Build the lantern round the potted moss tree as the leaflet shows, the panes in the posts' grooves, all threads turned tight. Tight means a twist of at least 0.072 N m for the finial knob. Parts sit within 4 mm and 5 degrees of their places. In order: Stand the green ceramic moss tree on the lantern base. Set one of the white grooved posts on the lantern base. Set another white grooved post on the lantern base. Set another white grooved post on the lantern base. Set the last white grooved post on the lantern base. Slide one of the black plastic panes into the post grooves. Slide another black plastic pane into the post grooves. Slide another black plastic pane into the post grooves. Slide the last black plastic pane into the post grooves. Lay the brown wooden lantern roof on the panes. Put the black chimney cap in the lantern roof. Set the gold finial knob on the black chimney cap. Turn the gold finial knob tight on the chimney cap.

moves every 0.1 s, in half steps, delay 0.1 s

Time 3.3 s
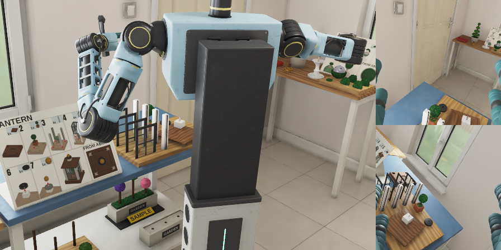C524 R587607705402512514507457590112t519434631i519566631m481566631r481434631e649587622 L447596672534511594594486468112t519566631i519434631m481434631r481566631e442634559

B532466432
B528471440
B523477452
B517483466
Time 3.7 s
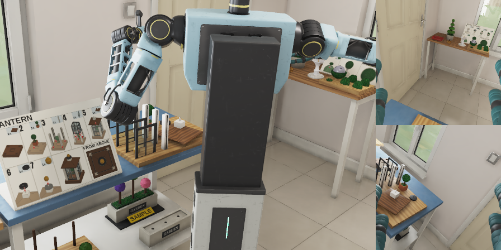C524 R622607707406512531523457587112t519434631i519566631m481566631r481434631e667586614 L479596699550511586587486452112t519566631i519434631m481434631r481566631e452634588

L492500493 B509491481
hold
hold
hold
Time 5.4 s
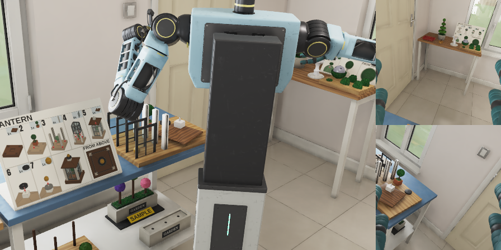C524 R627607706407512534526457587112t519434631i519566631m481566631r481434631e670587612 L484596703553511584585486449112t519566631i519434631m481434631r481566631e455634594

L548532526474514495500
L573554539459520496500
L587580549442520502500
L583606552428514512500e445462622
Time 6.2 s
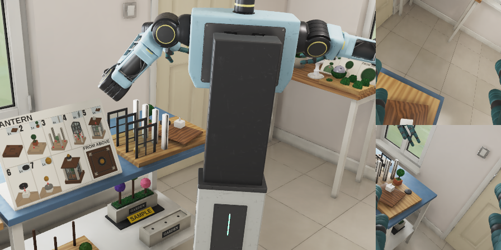C524 R627607706407512534526457587112t519434631i519566631m481566631r481434631e670587612 L501627717550566557586466463112t519566631i519434631m481434631r481566631e440622623

L349614530443430562500e445402569
L330580521457430559500e456412550
L343550511474438548500e467430531
L383526504485454535500e480452518
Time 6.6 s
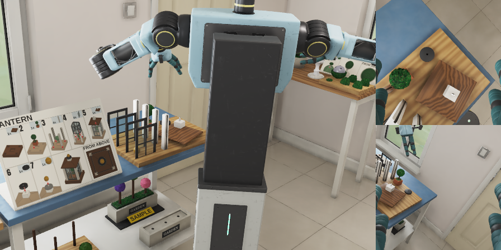C524 R627607706407512534526457587112t519434631i519566631m481566631r481434631e670586612 L476644721506589545599491504112t519566631i519434631m481434631r481566631e432608632

L432510501
L471502498497488509500
L490500498
hold
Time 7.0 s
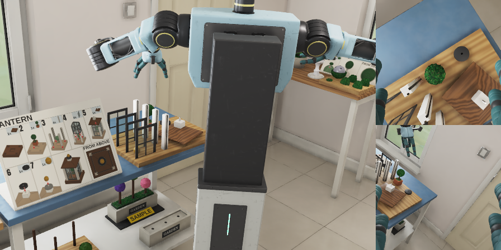C524 R627607706407512534526457587112t519434631i519566631m481566631r481434631e670586612 L467645721493591542599500516112t519566631i519434631m481434631r481566631e430604633

hold
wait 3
L498498495
hold
hold
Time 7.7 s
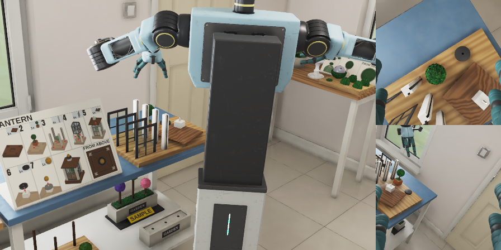C524 R627607706407512534526457587112t519434631i519566631m481566631r481434631e670586612 L467645721493591541599500516112t519566631i519434631m481434631r481566631e430604633

hold
hold
L499508497497508503500t500489500i500511500m500511500r500489500
L499518497493516506500t500488500i500512500m500512500r500488500
L499528497490522509500t500489500i500511500m500511500r500489500
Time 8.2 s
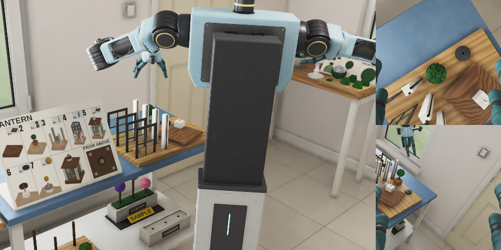C524 R627607706407512534526457587112t519434631i519566631m481566631r481434631e670586612 L467646721493591541599501515106t519561632i519439632m481439632r481561632e430604633

L497532497488526509500t500489499i500510499m500511499r500490499
L497532497488526510500t500489500i500511500m500511500r500489500
L497532497488526510500t500489500i500511500m500511500r500489500
L497534497488526510500t500488500i500512500m500512500r500488500
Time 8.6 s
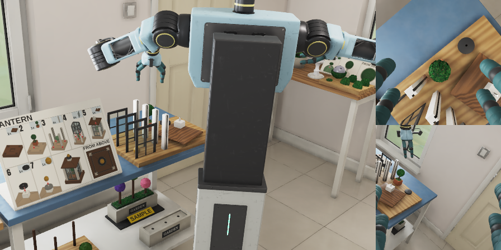C524 R627607706407512534526457587112t519434631i519566631m481566631r481434631e670586612 L467651721494593536600507500078t519546631i519452631m481452631r481548631e431605635

L497532497488526509500t500495500i500511500m500510500r500489500
L499532497488526509500t500495500i500504500m500504500r500496500
L499532497488526509500t500497500i500504500m500504500r500496500
L499534497488526510500t500494499i500506499m500507499r500494499
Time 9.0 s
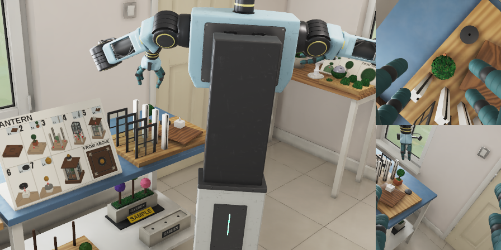C524 R627607706407512534526457587112t519434631i519566631m481566631r481434631e670586612 L466657720494595530598511485060t519538631i519462631m481461631r481538631e433606637

L497532497490526509500t500499500i500502500m500502500r500498500
L497532497490524509500t500495499i500508499m500508499r500492499
L497532497490524509500t500502500i500499500m500499500r500501500
L499532497490522509500t500501500
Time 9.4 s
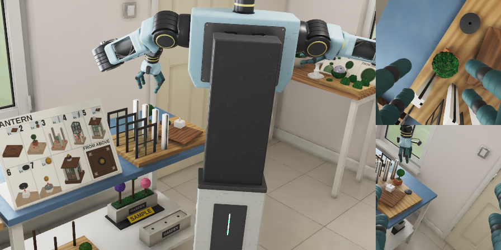C524 R627607706407512534526457587112t519434631i519566631m481566631r481434631e670586612 L466662720492596525594515471051t519534631i519467631m481467631r481533631e435607638

L499532497491522507500
L499536497491520507500
L497542497491520507500
L497548497491518507500
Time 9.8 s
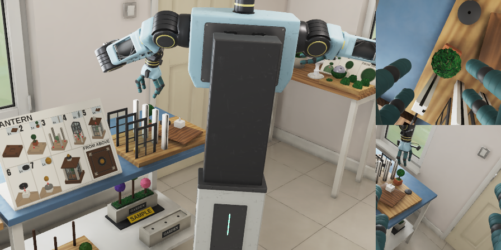C524 R627607706407512534526457587112t519434631i519566631m481566631r481434631e670586612 L466668720491597521589517459055t519536631i519464631m481465631r481536631e437608640

L497550497493514506500
L499536497
hold
L499506497
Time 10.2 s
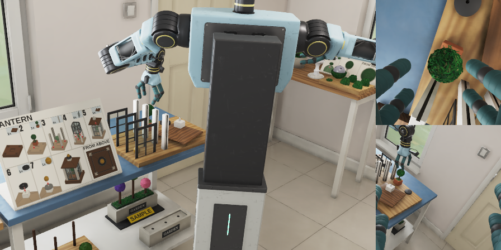C524 R627607706407512534526457587112t519434631i519566631m481566631r481434631e670586612 L466675720489598518585518451055t519536631i519464631m481465631r481536631e439610641

hold
hold
hold
L499516497501500498500
L501534498
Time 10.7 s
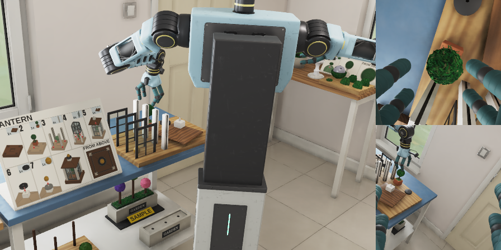C524 R627607706407512534526457587112t519434631i519566631m481566631r481434631e670586612 L466676720489598518585519451055t519536631i519464631m481465631r481536631e439610641

L501550498
L501554498
L499552497
L499544497
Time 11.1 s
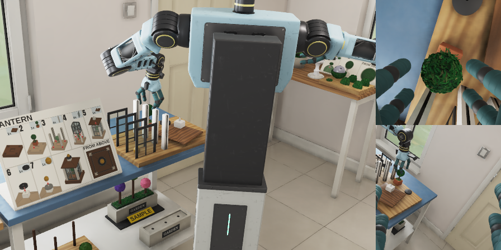C524 R627607706407512534526457587112t519434631i519566631m481566631r481434631e670586612 L466683720490598518586518451055t519536631i519464631m481465631r481536631e441613641

L499530497
hold
hold
Lt500495500i500505500m500505500r500495500
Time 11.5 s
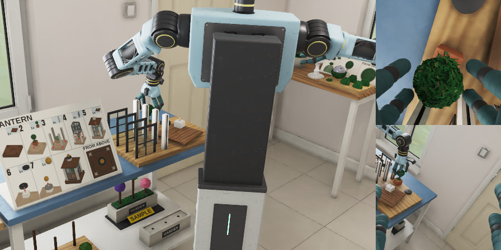C524 R627607706407512534526457587112t519434631i519566631m481566631r481434631e670586612 L466688720490598518586518451055t519536631i519464631m481465631r481536631e442614642

hold
Lt500495500i500505500m500505500r500495500
Lt500495500i500505500m500505500r500495500
Lt500495500i500505500m500505500r500495500
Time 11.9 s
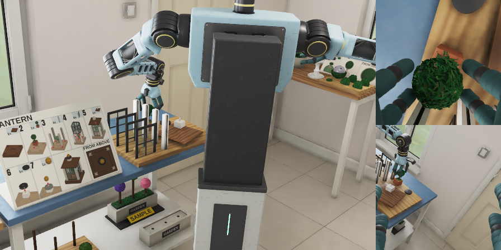C524 R627607706407512534526457587112t519434631i519566631m481566631r481434631e670586612 L466688720490598518585518451046t519531631i519469631m481469631r481531631e442614642

Lt500495500i500505500m500505500r500495500
Lt500495500i500505500m500505500r500495500
Lt500495500i500505500m500499500r500495500
Lt500501500i500505500m500499500r500495500
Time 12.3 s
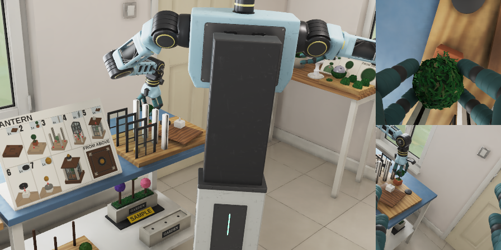C524 R627607706407512534526457587112t519434631i519566631m481566631r481434631e670586612 L466688720490598518585518451036t519526631i519473631m481473631r481526631e442614642

Lt500499500i500501500m500501500r500499500
Lt500497499i500506499m500508499r500496499
Lt500492498i500511497m500513497r500490497
L499496497t500493498i500510497m500511497
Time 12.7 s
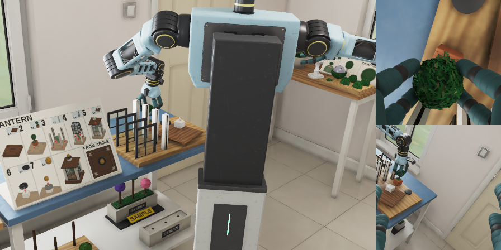C524 R627607706407512534526457587112t519434631i519566631m481566631r481434631e670586612 L466688720490598518585518451033t519525631i519475631m481474631r481524631e442614642

L499474497m500509498
L498444499
L498408499t500495499
L498380499500498500500i500509498m500509498e474470501
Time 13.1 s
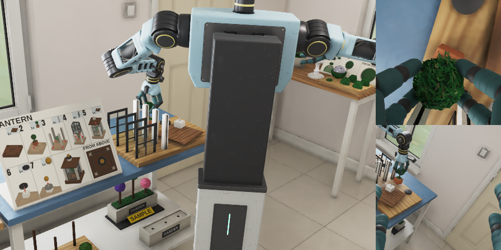C524 R627607706407512534526457587112t519434631i519566631m481566631r481434631e670586612 L466682720490598518585518451032t519524630i519475631m481474631r481524631e440612641

L498362499t500494499i500511497m500511497r500489497
L497356497t500493499i500512497m500512497r500487497
L486356491498498499500t500492498i500513496m500513496r500487496
L470362483m500513497
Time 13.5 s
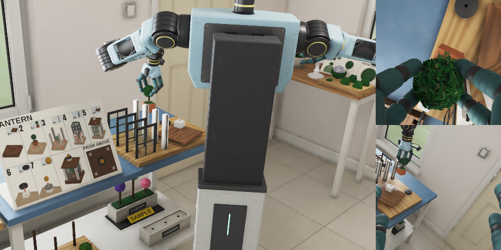C524 R627607706407512534526457587112t519434631i519566631m481566631r481434631e670587612 L466660720490598519586518452031t519523631i519476631m481474631r481524631e435605641

L440386467498496499500
L411416453
L388452440
L375476433500498500500
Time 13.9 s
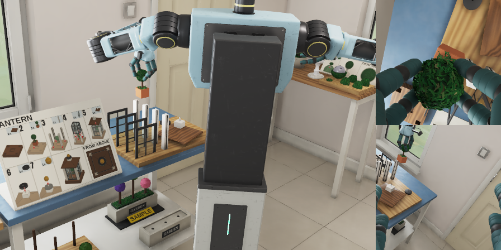C524 R627607706407512534526457587112t519434631i519566631m481566631r481434631e670587612 L454645714490598518587518453031t519523630i519476631m481474631r481523631e427596634

L370498429
L370512429
L374524431499498502500
L376532431
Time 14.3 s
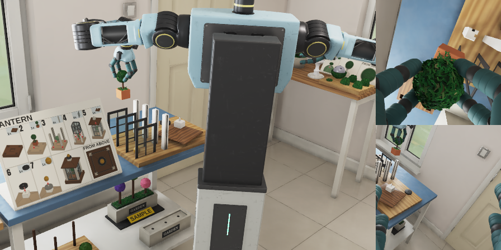C524 R627607706407512534526457587112t519434631i519566631m481566631r481434631e670587612 L434646703490598518587518454031t519523630i519476631m481474631r481523631e418581619

L378540432500496500500
L380548433
L381556435
L385564437
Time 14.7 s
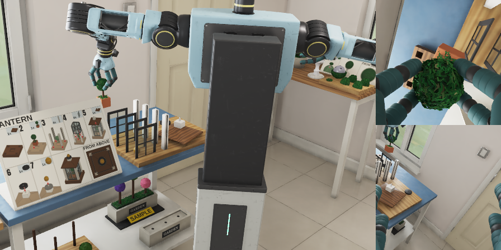C524 R627607706407512534526457587112t519434631i519566631m481566631r481434631e670587612 L414654692490598518588517455031t519523630i519476631m481474631r481523631e417568613

L390574441499498502500
L399584444
L413596451499496502500
L432604460
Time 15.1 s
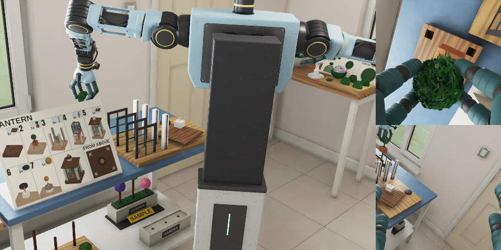C524 R627607706407512534526457587112t519434631i519566631m481566631r481434631e670587612 L398667683490598518588517456031t519523630i519476631m481474631r481523631e417569612

L457596472
L479580482
L493550491
L499526496
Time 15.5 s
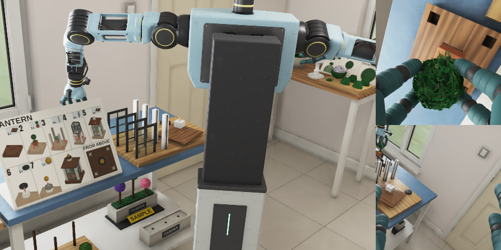C524 R627607706407513534526457587112t519434631i519566631m481566631r481434631e670587612 L392681680490598517589517457031t519523630i519476631m481474631r481523631e417578615

hold
hold
hold
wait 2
L503498499
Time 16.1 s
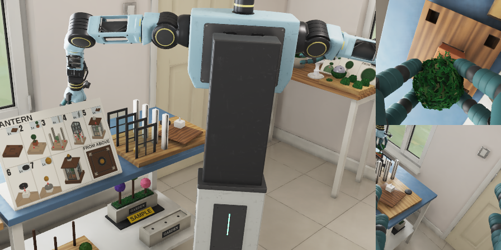C524 R627607706407512534526457587112t519434631i519566631m481566631r481434631e670587612 L392683680489598518589518457031t519523630i519476631m481474631r481523631e417579615

hold
L503496499
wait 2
L501498498t499494498i501512496m501513496r501488496
Li501512496m501513496r501488496
Li501512496m501513496r501488496
L499498496500496500500i501512497m501513497r501488497
L498500495500494500500i501512497m501512497r501488497
